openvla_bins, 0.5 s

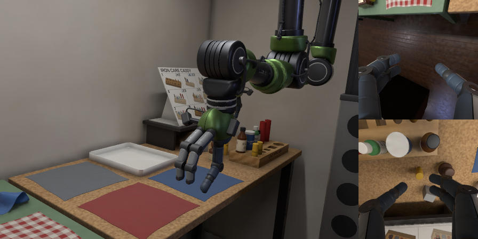R 245 -18 1430, -6 98 18, -59 11 -80, 38, tips 0 -28 145, 12 27 147, -12 27 147. L 33 115 604, -38 90 -24, 50 41 76, 60, tips 0 39 145, 12 -38 146, -12 -38 146. Base. Camera 1226, 6 -98 -19

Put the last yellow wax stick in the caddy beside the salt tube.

116 183 145 128 128 128 80 128 128 128 128 128 128 128 128 128 128 128 128 128 128 128 123 128 128 128 128 128 128 128 128 128 128 128 128
